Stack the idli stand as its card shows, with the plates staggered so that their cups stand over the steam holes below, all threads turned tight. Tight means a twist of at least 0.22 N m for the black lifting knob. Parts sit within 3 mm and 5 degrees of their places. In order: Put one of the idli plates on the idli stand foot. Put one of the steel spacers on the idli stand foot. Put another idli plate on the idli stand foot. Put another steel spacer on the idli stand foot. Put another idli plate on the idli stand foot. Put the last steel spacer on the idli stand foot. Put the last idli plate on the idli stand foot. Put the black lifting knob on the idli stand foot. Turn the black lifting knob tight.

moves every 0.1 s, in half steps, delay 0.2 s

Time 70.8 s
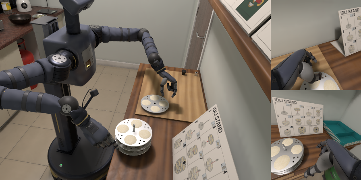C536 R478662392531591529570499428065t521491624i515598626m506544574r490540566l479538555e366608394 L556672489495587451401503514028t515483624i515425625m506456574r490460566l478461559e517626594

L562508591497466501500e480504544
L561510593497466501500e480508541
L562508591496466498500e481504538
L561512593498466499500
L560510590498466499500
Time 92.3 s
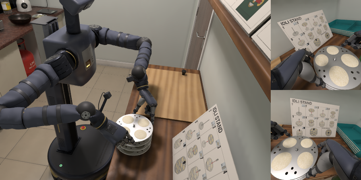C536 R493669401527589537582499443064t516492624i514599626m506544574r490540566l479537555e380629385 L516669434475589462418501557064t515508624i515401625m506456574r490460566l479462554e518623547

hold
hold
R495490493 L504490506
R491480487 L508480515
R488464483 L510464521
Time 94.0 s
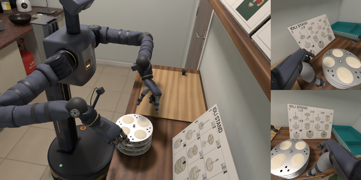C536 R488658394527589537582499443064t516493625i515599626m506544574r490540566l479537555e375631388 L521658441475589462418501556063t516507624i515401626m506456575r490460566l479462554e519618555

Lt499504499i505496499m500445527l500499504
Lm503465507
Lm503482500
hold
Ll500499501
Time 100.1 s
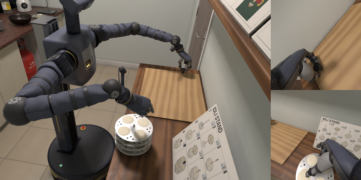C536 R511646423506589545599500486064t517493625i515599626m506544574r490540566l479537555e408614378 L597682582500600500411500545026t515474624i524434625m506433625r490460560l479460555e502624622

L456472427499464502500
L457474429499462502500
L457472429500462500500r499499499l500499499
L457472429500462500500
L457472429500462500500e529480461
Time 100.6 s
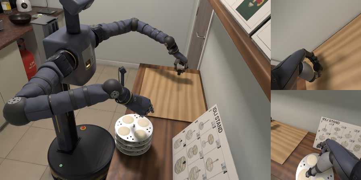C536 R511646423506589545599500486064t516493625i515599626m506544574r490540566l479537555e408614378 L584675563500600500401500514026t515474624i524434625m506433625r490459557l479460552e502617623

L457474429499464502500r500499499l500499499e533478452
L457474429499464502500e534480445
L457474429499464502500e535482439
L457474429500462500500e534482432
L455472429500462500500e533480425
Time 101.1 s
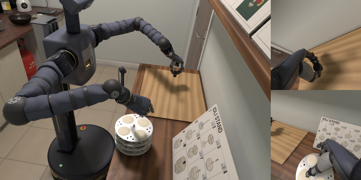C536 R511646423506589545599500486064t516493625i515599626m506544574r490540566l479537555e408614378 L573668544500600500402500480026t515474624i524434625m506433625r490458556l478458551e509613613

L455474429501464503500e530484421
L457470429500464500500e527480415
L457474429500464500500e522480410
L453472423501468503500e514462404
L451468420501472503500e502438401
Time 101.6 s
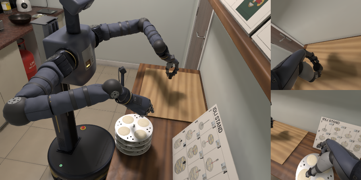C536 R511646422506589545599500486064t517493625i515599626m506544574r490540566l479537555e408614378 L562661527501600500412500452026t515474624i524434625m506433625r490458556l478458551e517608593

L451470422500482500500e492430409
L456474431e485438426
L469480451e485452445
L481486471e489472468
L491494487
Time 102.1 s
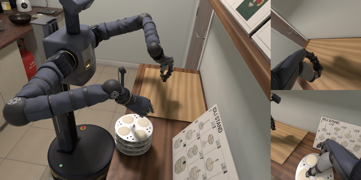C536 R511646422506589545599500486064t517493625i515599626m506544574r490540566l479537555e408614378 L549653506501600500424501435026t515474624i524434625m506433625r490458556l478458551e517594569

L497498496
hold
hold
B500500497
B500500489
B500500476
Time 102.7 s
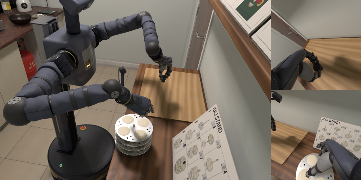C536 R511646422506589545599500486064t517493625i515599626m506544574r490540566l479537555e408614378 L547652503500600500424500435026t515474624i524434625m506433625r490458556l478458551e515590565

R497500496 L499500497 B500500463
B500500451
L497498496 B500500442
B500500434
L498500499 B500500428
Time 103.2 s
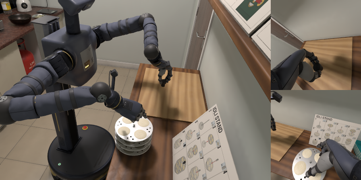C536 R501646412511589544597500476064t517493625i515599626m506544574r490540566l479537555e394614379 L545652489500600500418500443026t515474624i524434625m506433625r490458556l478458551e520590554

R497500501 B500500423
B500500421
L498498499 B500500422
B500500424
B500500429
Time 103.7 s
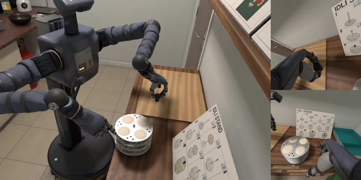C536 R469646392522589540587500451064t516493625i515599626m506544574r490540566l479537555e357615388 L532652454500600500406500467026t515474624i524434625m506433625r490458556l478458551e525590523

Lt500484496i499508498m500508498r500499500 B500500435
B500500444
R502498501 L502500501 B500500454
L504500502 B500500465
R504498502 B500500477
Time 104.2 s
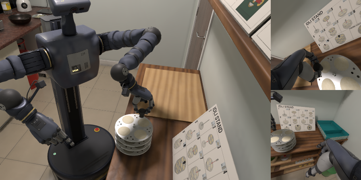C536 R435646381532589533572500431064t516493625i515599626m506544574r490540566l479537555e325615405 L511652425500600500400500492026t515474624i524434625m506433625r490457556l478458551e522590494

R504500502 L503500504 B500500490
R504500500 L503500504
R504500502
R502500501
hold
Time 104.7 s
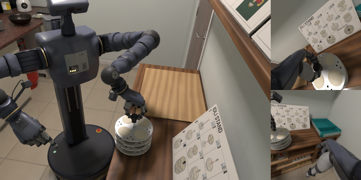C536 R425646379534589530567500426064t516493625i515599626m506544574r490540566l479537555e318614411 L504652418500600500400500499026t514474624i524434625m506433625r490457556l478458551e520590486

hold
hold
hold
L500506500
L500512500
L500514500
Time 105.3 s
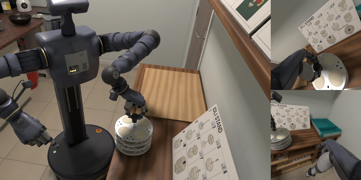C536 R426646379534589531567500426064t517493625i515599626m506544574r490540566l479537555e318614411 L505652418500600500400500499026t514474624i524434625m506433625r490457556l478458551e520590486

L500514500
L500512500
L500512500
L500512500
L500514500
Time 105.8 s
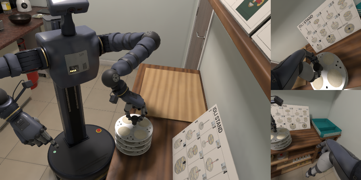C536 R426646379534589531567500426064t517493625i515599626m506544574r490540566l479537555e318614411 L505655418500600500400500499026t514474624i524434625m506433625r490457556l478458551e521592485

L500516500
L500516500t502484496m500509497
hold
hold
hold
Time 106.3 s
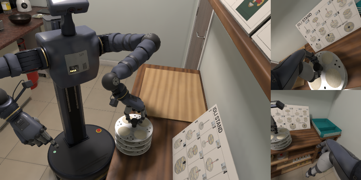C536 R426646379534589531567500426064t517493625i515599626m506544574r490540566l479537555e318614411 L505659418500600500400500499026t515474624i524434625m507433625r490457556l478458551e521594484

L499504502502508501500
L499504502502516501500
L499504502500526500500
L500504500500538500500
L500506500500564500500e535492546
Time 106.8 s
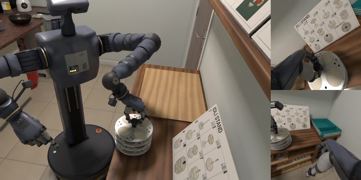C536 R425646379534589530567500426064t517493625i515599626m506544574r490540566l479537555e318614411 L505659418500600500400500507026t516475624i524434625m507434625r490457556l478458551e522594485

L500506500501588503500
L501504503501600503500
L501504503500604500500e552514579
L499506502500604500500
L499504502500602500500
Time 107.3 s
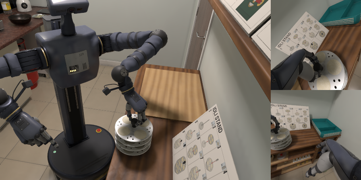C536 R425646379534589530567500426064t516493625i515599626m506544574r490540566l479537555e318614411 L505659418500600500421500562026t516475624i524434625m507434625r490457556l478458551e531594498

L501504503499592502500e527518554
L502504501499584502500
L502504501499580502500
L502504501499580502500
L500504500500580500500e513570497
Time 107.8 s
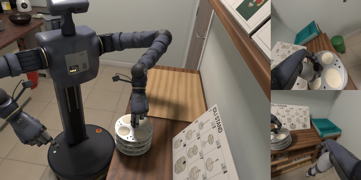C536 R425646379534589530567500426064t516493625i515599626m506544574r490540566l479537555e318614411 L505659418500600500504499600026t516475624i524434625m507434625r490457556l478458551e540598513

L502504501500584500500e506592479
L502504501499588502500t499484496m499507497
L502504501499594502500
L502504501500600500500
L503504499500602500500
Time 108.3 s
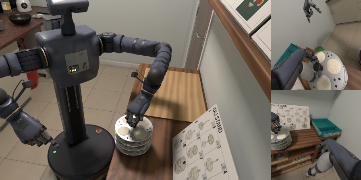C536 R425646379534589530567500426064t516493625i515599626m506544574r490540566l479537555e318614411 L505659418500600500571500570026t516475624i524434625m506434625r490457556l478458551e542615511

L503504499502602501500
L500504500502578501500
L500504500500538500500
Lt498485496
hold
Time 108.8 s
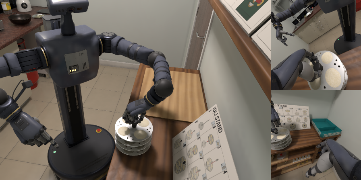C536 R425646379534589530567500426064t517493625i515599626m506544574r490540566l479537555e318614411 L505659418500600500600500498025t516474624i524434625m506434625r490457556l478458551e532620492

hold
L501502498502492501500t499493499i499504499m500504499e505494507
L501500498502476501500t501500500i500499500m500501500
L503498499500446500500t501502500i500498500m500498500
L503500499499412497500t501502500i500497500m500497500
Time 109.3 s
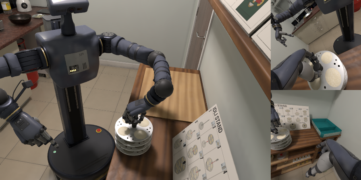C536 R425646379534589530567500426064t516493625i515599626m506544574r490540566l479537555e318614411 L505659418500600500600500501026t515475624i524434625m506433625r490457556l478458551e531620491

L502500501500394500500t501502500i500497500m500497500e546484588
L499498502497390501500t500502500e537460583
L497496501497398501500t500501500e522424569
L497498501497412501500i500499500m500499500e505406545
L500498500499420502500r500500503l500500503e494414526
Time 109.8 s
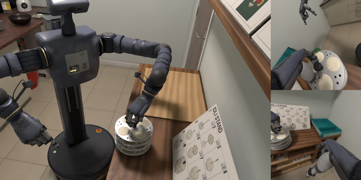C536 R426646379534589530567500426064t516493625i515599626m506544574r490540566l479537555e318614411 L505659418501600501566499575033t516478624i524429625m506430625r490457556l478458551e541616508

L499500502499424502500t499500500m500499500r500501504l501502505
L500500500500424500500r500502507l500501503e480438495
L500498500500424500500l501502505e473438482
L498498499500418500500r500500503
L498500499500408500500r500500502
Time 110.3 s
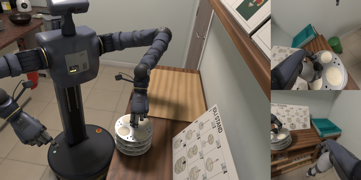C536 R426646379534589530567500426064t517493625i515599626m506544574r490540566l479537555e318614411 L505659418500600500500500600034t515478624i524429625m506429625r490459562l478460555e539595514

L500500500500400500500r500500502l500500502e458468437
L501500498500394500500
L499500497501388498500r500501501l500500501e437478415
L498502499503386499500r500501501
L497500501503386499500e434502418
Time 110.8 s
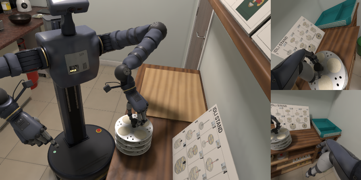C536 R426646379534589530567500426064t517493625i515599626m506544574r490540566l479537555e318614411 L505659418499600499423500564034t515478624i524429625m506429625r490459565l479461559e529585501

L497500501502384501500
L497500501502398501500
L496502503502440501500
hold
hold
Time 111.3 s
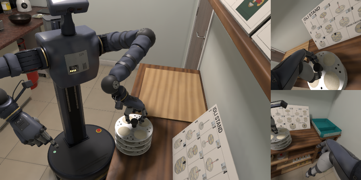C536 R425646379534589530567500426064t517493625i515599626m506544574r490540566l479537555e318614411 L505659418500600499404500473035t515478624i524429625m506429625r490460566l479461559e514587481

L499500502
Lt500495500i500505500m500505500
L500500500500504500500
L500500500500510500500i500505500m500505500
L501500503500514500500t500499500i500501500m500501500
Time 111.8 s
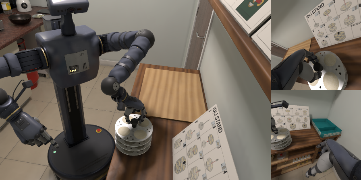C536 R426646379534589530567500426064t517493625i515599626m506544574r490540566l479537555e318614411 L505659418500600500404500470030t515476624i524431625m506431625r490460566l479461559e513588480

L499500502500520500500t500492498i499503499m500503499r500500499l500500499e504488511
L500500500500528500500t500486496i499506498m500505497r500500497l500500497
L500500500500544500500t500482495i499509498m500507497l501500497
L502500501500572500500r500500497
L502498501500598500500m500508498r500500497l501499498e553488564
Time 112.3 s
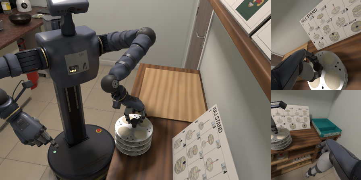C536 R425646379534589531567500426064t516493625i515599626m506544574r490540566l479537555e318614411 L505659418500600500401500489026t516474624i524433625m506433625r490460564l478461558e514586482

L502498501499608502500l501500498
L502498501499610502500r500500497l500500498e562504582
L500500500500610500500r500500497l500500498
L500500500500606500500e553524578
L500498500499596502500r500499498l500499498e538520563
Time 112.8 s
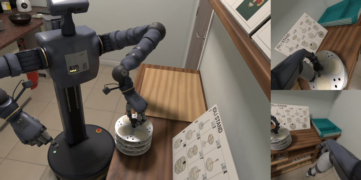C536 R426646379534589531567500426064t517493625i515599626m506544574r490540566l479537555e318614411 L505659418500600501430500572026t516474624i524433625m506434625r490460560l479460554e528585499

L500498500499588502500e527516549
L500498500499580502500
L500498500499576502500r499499499l500499499
L500498500499574502500e528572512
L500498500499578502500e526602497
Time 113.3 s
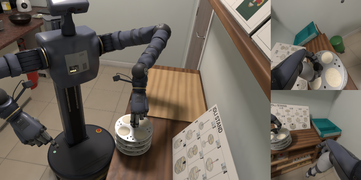C536 R426646379534589531567500426064t516493625i515599626m506544574r490540566l479537555e318614411 L505659418500600501506499600025t516474624i524433626m506433625r491459558l479459552e537591513

L500498500500584500500r500499499l500499499e515612483
L500498500498588499500e499604462
L500498500500596500500
L502498501500606500500
L500500500500612500500
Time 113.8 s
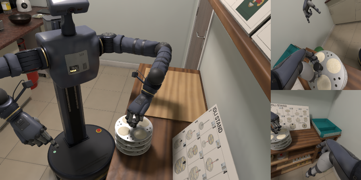C536 R426646379534589530567500426064t517493625i515599626m506544574r490540566l479537555e318614411 L505659418500600500573500569025t516474624i524433626m506433625r490458556l478458551e542615510

L500498500500604500500e449496410
L500498500500566500500
hold
L499498502499504497500
hold
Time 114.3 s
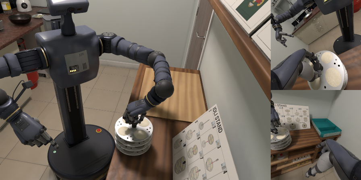C536 R425646379534589531567500426064t517493625i515599626m506544574r490540566l479537555e318614411 L505659418499600500600501497025t516474624i524433626m506433625r490458556l478458551e531619491

hold
L500498500500484500500t499488497i499506498m500506498r500499500
L500500500500464500500t500496499i500502499m500502499e524496532
L502500501500432500500t500501500i500499500m500499500r500501500
L502500501501404498500t501502500i500498500m500498500r500501500
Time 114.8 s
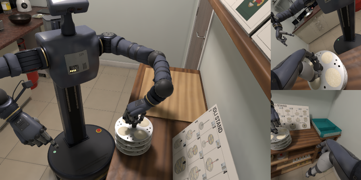C536 R426646379534589531567500426064t516493625i515599626m506544574r490540566l479537555e318614411 L505659418500600500600500504026t515474624i524433625m506433625r490458556l478458551e532619491

L502500501500390500500t501503500i500496500m500497500e542478586
L500498500498392499500t501503500m500497500e530440580
L497498501497404501500t500502500e513414555
L497498501497418501500i499498500m500498500r500502502l500501501e497404534
L499500502500426500500i499499500r500501506l501503503
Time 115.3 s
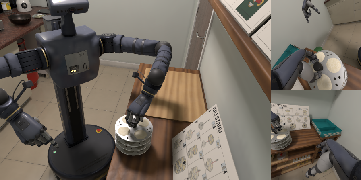C536 R426646379534589530567500426064t516493625i515599626m506544574r490540566l479537555e318615411 L505659418501600501561499579034t516478624i525429625m506429626r490458556l478458551e541613510

L502502501500426500500r500501506l501502506
L500500500500426500500l500501504
L500498500500426500500r500500502l500500502
L500498500500418500500r500500502l500500502
L498500499500408500500r500500502
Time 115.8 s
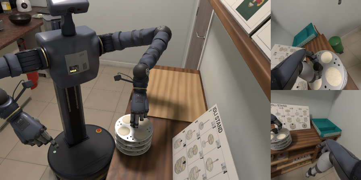C536 R426646379534589531567500426064t517493625i515599626m506544574r490540566l479537555e318614411 L505659418500600501497499600035t516478624i524428625m506428626r490460562l478460556e538594514

L499500497500400500500r500500502
L501500498500392500500r500500502l500500502e448478421
L500500500501386498500
L500500500501384498500e434494413
L497502501502386501500l501501501
